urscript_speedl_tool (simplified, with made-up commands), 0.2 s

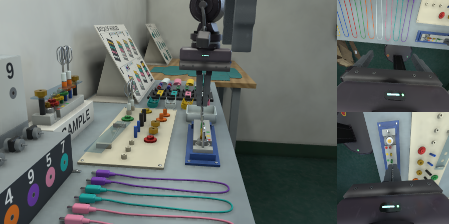R 83 175 674, -1 100 0, -100 -1 9, 2. L 86 18 393, 0 100 0, 9 0 100, 110. Base. Camera 1082, 1 29 96, 100 -2 0

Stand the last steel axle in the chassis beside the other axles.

right: speedl(in_tool([-0.017, -0.020, 0.022, 0.00, 0.00, 0.00]), a=5)
right: rq_move(254)
left: speedl(in_tool([0.002, 0.000, 0.001, 0.00, 0.00, 0.00]), a=5)
left: rq_move(0)
set_base([0.000, 0.000, 0.00])
